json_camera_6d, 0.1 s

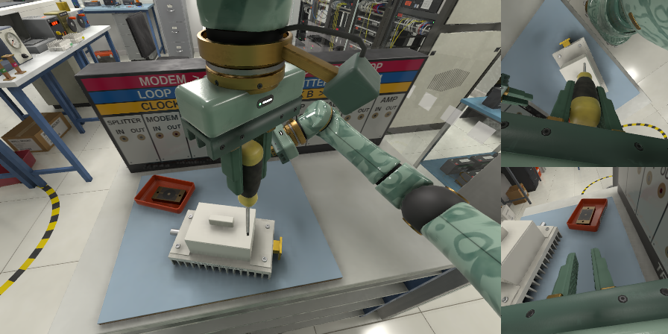R -4 -22 546, -86 47 18, -22 -68 70, 20. L -4 11 253, 0 72 69, -74 47 -49, 29. Base. Head -7 44. Camera 493, 0 -72 -70
{"right": {"position": [-0.004, -0.022, 0.546], "rotation": [-0.454, -0.569, -0.686, -0.218, -0.676, 0.704], "gripper": 0.020}, "left": {"position": [-0.004, 0.011, 0.253], "rotation": [0.674, 0.513, -0.532, -0.739, 0.467, -0.485], "gripper": 0.029}, "base": [0.000, 0.000, 0.000], "head": [-0.124, 0.770]}

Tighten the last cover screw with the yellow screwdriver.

{"right": {"position": [-0.005, -0.022, 0.547], "rotation": [-0.455, -0.568, -0.686, -0.217, -0.676, 0.704], "gripper": 0.020}, "left": {"position": [-0.035, 0.005, 0.255], "rotation": [0.936, 0.243, -0.255, -0.352, 0.649, -0.674], "gripper": 0.000}, "base": [0.000, 0.000, 0.000], "head": [-0.124, 0.770]}
